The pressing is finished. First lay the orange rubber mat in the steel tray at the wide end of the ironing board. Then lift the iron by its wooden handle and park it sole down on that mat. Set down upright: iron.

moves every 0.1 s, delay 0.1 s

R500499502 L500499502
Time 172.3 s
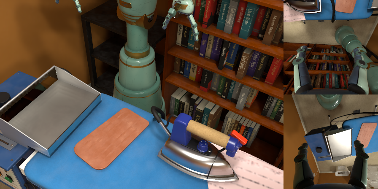C543 R440599458500600500581500442083t500451596i500549597e402565507 L523599420500600500418500558083t500550596i500451597e572575456

Lt500502499i500498499
Lt500509496i500491496
Lt500517489i500483489
Lt500519485i500480485
Lt500515487i500484487
hold
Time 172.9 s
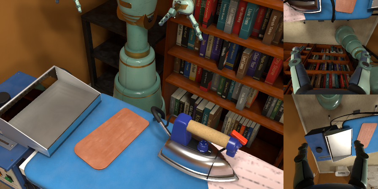C543 R440599458500600500581500442083t500451596i500549597e402565507 L523599420500600500418500558083t500568585i500434586e572575456

hold
hold
R499500503 L498501501
R493500511 L491509497498500501500
R486499520 L483519491497501502500
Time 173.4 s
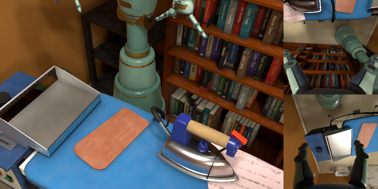C543 R440600458500600500581500442083t500451596i500549597e401565509 L523600419500600500418500558083t500573579i500428581e571574455

R481499527 L473530486495501504500e488495488
R479499530 L466538482494501505500e482496484
R479499530 L464542480494501505500e477497481
R479499529 L464542479493502505500
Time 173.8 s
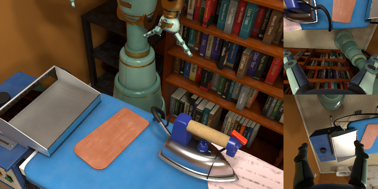C543 R432599469500600500581500442083t500450596i500549597e393567521 L510614412494600493419500559083t500573579i500428581e564572449

R482500526 L463542480493502505500
R487500521 L463542480494501505500
R493499512 L464543480494501505500
L466544481493502505500
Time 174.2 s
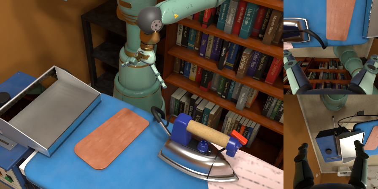C543 R425599477500600500582500442083t500450596i500549597e390568529 L497630403488598485420500561083t500573579i500428581e554572442

L471543483494501505500
L476541486495501504500
L480539489496501503500
L483537492496501503500e469520495
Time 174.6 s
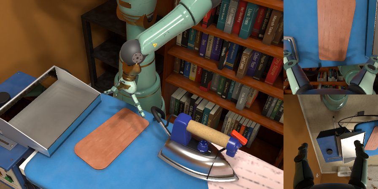C543 R424599478500600500581500442083t500450596i500549597e389568530 L484649394482596477422500562083t500573579i500428581e539580436

R500500502 L487532494
L491525496498500502500
L495514499
hold
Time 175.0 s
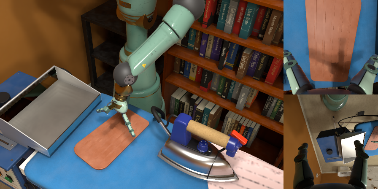C543 R424599478500600500581500442083t500450596i500549597e389568530 L478664391479594474422500563083t500573579i500428581e529588434

L501499501
hold
hold
hold
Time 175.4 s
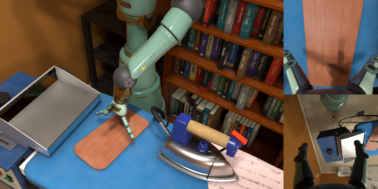C543 R424599478500600500581500442083t500450596i500549597e389568530 L477665390478594473422500563083t500573579i500428581e528589434

R501499502 L500498502
L500497503
R500499502
R500499502
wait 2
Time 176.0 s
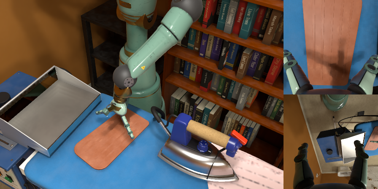C543 R424599478500600500581500442083t500450596i500549597e389568530 L477665391478594473422500563083t500573579i500428581e528588434

L501509502
L501519503
L501520503
L500515502
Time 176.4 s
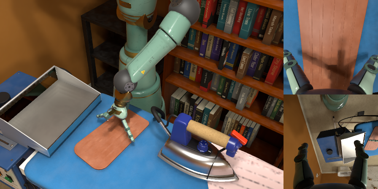C543 R424599478500600500581500442083t500450596i500549597e389568530 L478670391478594473422500563083t500573579i500428581e527591435

L500507501
hold
L501499502
hold
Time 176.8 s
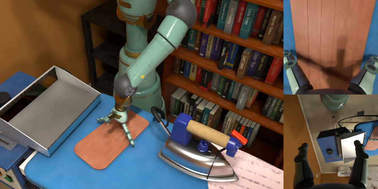C543 R424599479500600500581500442083t500450596i500549597e389568530 L477673391478594473422500563083t500573579i500428581e525594435

Lt500497503i500505504
Lt500493507
Lt500489510i500517513
Lt500495504i500505503
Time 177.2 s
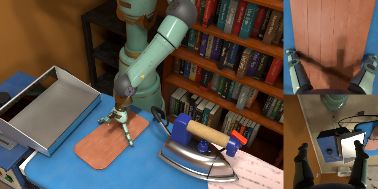C543 R424599478500600500581500442083t500450596i500549597e389568530 L478673391478594473422500563083t500569584i500434586e525594435

Lt500500499i500492492
Lt500501499i500499499
hold
Lt500496503i500506505
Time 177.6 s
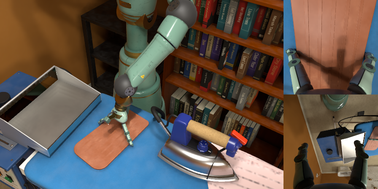C543 R424599478500600500581500442083t500450596i500549597e389568530 L478673391478594473422500563083t500566585i500435587e525594435

Lt500497502i500503502
Li500503502
Li500503502
hold
L501499504500499500500t500498502i500503502
L504500513500497500500
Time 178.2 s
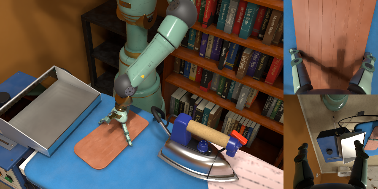C543 R424599479500600500581500442083t500450596i500549597e389568530 L478673391479594473422500563083t500565586i500436588e525594435

L508501522500495500500e513498500
L511501527500493500500e517500501
L512501530500492500500e520504503
L512500530500492501500e521505504
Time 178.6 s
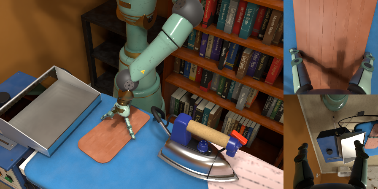C543 R424599479500600500581500442083t500450596i500549597e389568530 L480673399481594471417501556083t500565587i500436589e533593436

L511500528501492501500t500498501e518505504
L509500524501493500500e513506504
L507500518500495500500e510507504
L505500511
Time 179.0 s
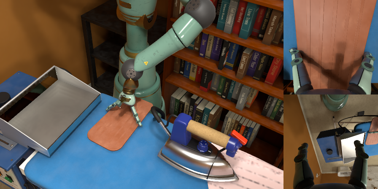C543 R424599479500600500581500442083t500450596i500549597e389568530 L484673409484594470413500549083t500565587i500436589e539594437

Lt500498502i500502501
L501501502t500497502i500501500
hold
hold
L500499501500500500500
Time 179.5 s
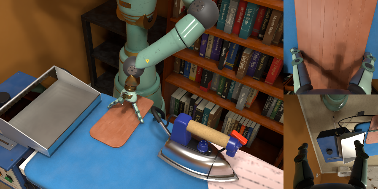C543 R424599479500600500581500442083t500450596i500549597e389568530 L485673411484594469412500547083t500565586i500437589e541595438

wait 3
L500499501t500496503
Li500500499
hold
Li500499499
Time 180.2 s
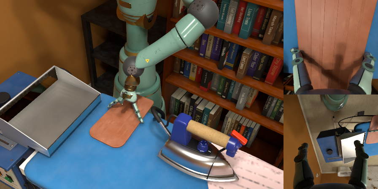C543 R424599479500600500581500442083t500450596i500549597e389568530 L485673411484594469412500547083t500564587i500437589e541595438

Lt500497502
L501500502t500499501
L501501503500499500500t500501500i500499500
L501498503t500499500
L502493504t500499500
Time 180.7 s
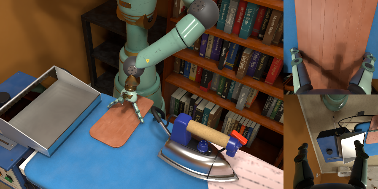C543 R424599478500600500581500442083t500450596i500549597e389568530 L485673411484594470412500547083t500566586i500436589e541595438

L503487504t500498501i500497497
L503484505t500504497i500494495
L502488505
Lt500504497
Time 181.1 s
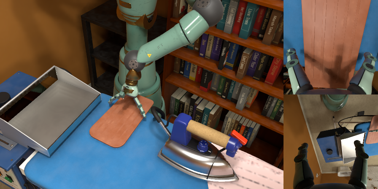C543 R424599479500600500581500442083t500450596i500549597e389568530 L486668413484594469411500546083t500566585i500433586e544593439

hold
hold
L505496510495505497500t500497502i500499499
L511491520490510494500t500489508i500508505
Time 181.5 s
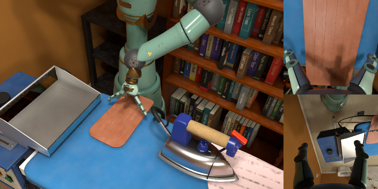C543 R424599478500600500581500442083t500450596i500549597e389568530 L486667413484594469412501547083t500569583i500431584e544592439

L516487529485514492500t500489508i500508505
L518486534481517490500t500490507i500507504
L519486536480519489500t500488507i500502500e516507509
L518488534480519489500t500487505i500499498e515511510
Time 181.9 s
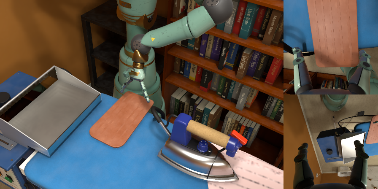C543 R424599479500600500581500442083t500450596i500549597e389568530 L494661428488585448429529564083t500555593i500440592e553593442

L515494528480519489500t500489503i500487488e508513508
L511501522480519490500e504515506
L508506515479519490500e499517505
L505508510479519489500t500499500e496516503
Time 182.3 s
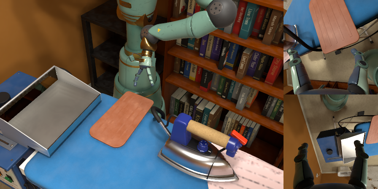C543 R424599479500600500581500442083t500450596i500549597e389568530 L498661436484571431452555568083t500544596i500433586e555597445

L503509506480519489500e497517505
L502510505480519489500t500499500
L502512504479519489500t500502500i500498498
L502513503479519490500t500494504i500513510e498514506
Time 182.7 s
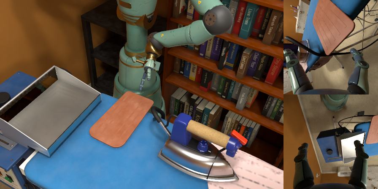C543 R424599479500600500581500442083t500450596i500549597e389568530 L499665438473552419482580557083t500543596i500430583e554604447

L501514502480519490500t500504500i500501501e498514507
L501514502481517490500t500494500i500507505
L501512501485514492500t500499498i500502500
L501509501490510494500t500499499i500503501e501507504
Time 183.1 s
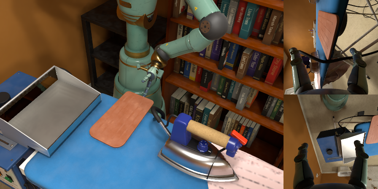C543 R424599479500600500581500442083t500450596i500549597e389568530 L499670439458533416508594533083t500541597i500437590e553610449

L501504501494505497500i500500499e503505504
L501501501498502499500t500495500i500498498
Li500486488
Lt500494500
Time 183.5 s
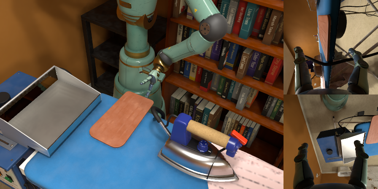C543 R424599479500600500581500442083t500450596i500549597e389568530 L500672439453529417514596526083t500539597i500441592e553612451

Lt500496500
hold
hold
L500499501t500498500
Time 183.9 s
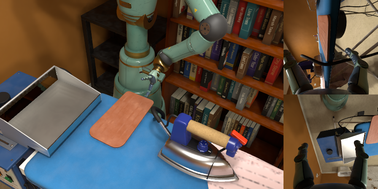C543 R424599479500600500581500442083t500450596i500549597e389568530 L500672439453530417514596526083t500533597i500428581e553612451

hold
Lt500501500
L500499501t500495502i500515512
Lt500477498i500536520
Lt500509499i500503502
L498499498t500514498i500498498
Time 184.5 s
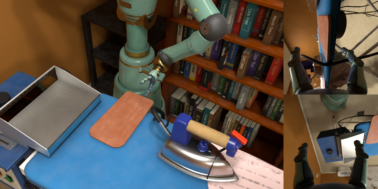C543 R424599479500600500581500442083t500450596i500549597e389568530 L499672439453530417514596526063t500520598i500447595e553612451

L494499491t500518499i500502501
L491499485i500506504
L490499484t500499500i500506504
L492499488t500497500i500506503
